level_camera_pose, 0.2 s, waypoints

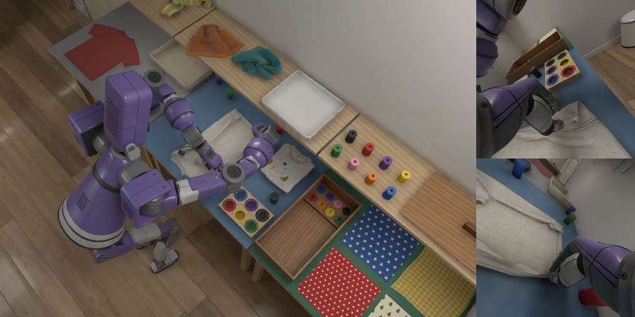R 118 1602 955, 11 99 5, -42 0 91, 0, tips 16 43 122, 21 55 125, 4 53 123, -13 51 121. L -100 1567 771, 0 100 2, -83 -1 56, 19, tips 14 -29 124, 22 -64 127, 4 -63 126, -13 -62 122. Base. Camera 2353, 1 88 47, 100 -1 0
R529900489511599505458500591000t500500500i500500500m500500500r500500500 L475892443500600502417499556019t500500500i500500500m500500500r500500500 B500500500

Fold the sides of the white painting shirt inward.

R530900489t501509497i500492497m500499499 L474892443500600503409499542031t500506500i499494499m500494500r500493500
